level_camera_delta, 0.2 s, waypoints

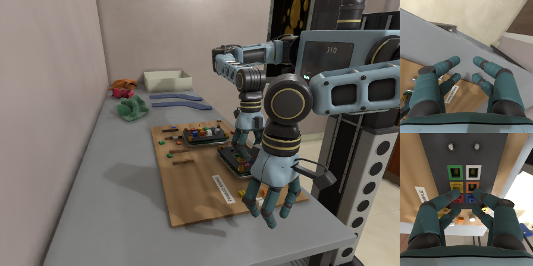R 154 339 628, 5 99 -14, 94 0 35, 21, tips 19 -19 131, 19 19 131, -19 18 131, -19 -18 131. L 133 311 349, 0 100 1, -77 0 -64, 21, tips 18 19 131, 19 -19 131, -19 -19 131, -19 19 131. Base. Camera 403, 0 39 92, 100 0 0

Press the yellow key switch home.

R501510501500500500500t500500500i500500500m500500500r500500500 L500500500500500500501i500500500m500500500r500500500 B500500500
